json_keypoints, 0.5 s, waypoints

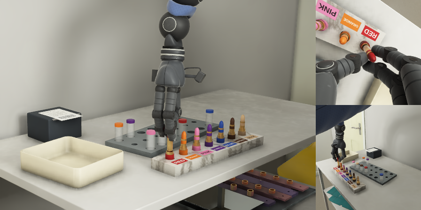R 655 151 98, -5 17 -98, -17 97 18, 0, tips 0 -11 175, 15 15 179, -15 -1 173. Camera 67 1276 472, 47 -85 -24, -87 -49 2
{"arm": {"points": [661.6, 129.8, 215.7, 656.8, 140.8, 95.8, 653.4, 160.2, 99.4], "thumb": [0.0, -11.3, 175.1], "index": [15.2, 14.6, 178.5], "middle": [-15.2, -0.7, 173.3]}}

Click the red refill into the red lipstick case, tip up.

{"arm": {"points": [661.4, 129.8, 197.0, 656.7, 140.8, 77.2, 653.3, 160.2, 80.8], "thumb": [0.0, 9.4, 164.1], "index": [15.2, -12.2, 165.7], "middle": [-15.2, -8.1, 169.2]}}
